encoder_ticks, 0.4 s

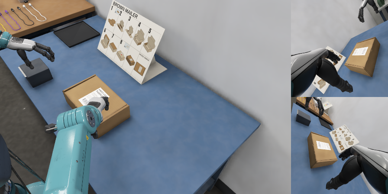R joints 75 80 -83 133 61 -39 24, 414 -232 1018, 13 11 -99, 77 61 17, 88, tips 15 -5 124, 21 98 126, 4 98 125. L joints 73 78 -90 136 29 -30 50, 417 199 1009, 27 -21 -94, -75 56 -34, 87, tips 15 4 125, 21 -98 125, 4 -98 125. Torso joints 357. Base. Camera 224 -646 1597, 47 49 -73, 72 -69 0
2900,2958,1106,3559,2744,1610,2324,88,15,-5,124,21,98,126,4,98,125,2876,2941,1021,3596,2382,1712,2621,87,15,4,125,21,-98,125,4,-98,125,357,0,0,2048

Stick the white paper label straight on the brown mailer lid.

done
